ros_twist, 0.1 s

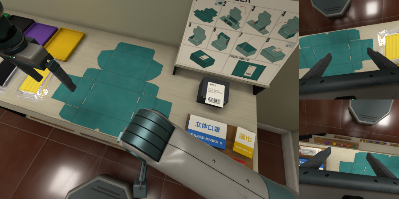R 476 -212 135, 0 0 -100, 0 100 0, 128. L 590 173 207, 0 0 -100, 0 100 0, 128. Base. Camera 430 -228 629, 42 13 -90, 30 -95 0

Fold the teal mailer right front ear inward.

right_twist: {linear: {x: 0.001, y: 0.006, z: 0.001}, angular: {x: -0.02, y: 0.00, z: 0.00}}
right_gripper: {position: 0.128}
left_twist: {linear: {x: 0.001, y: 0.006, z: -0.002}, angular: {x: -0.02, y: 0.00, z: 0.00}}
left_gripper: {position: 0.128}
cmd_vel: {linear: {x: -0.066, y: 0.126}, angular: {z: 0.03}}
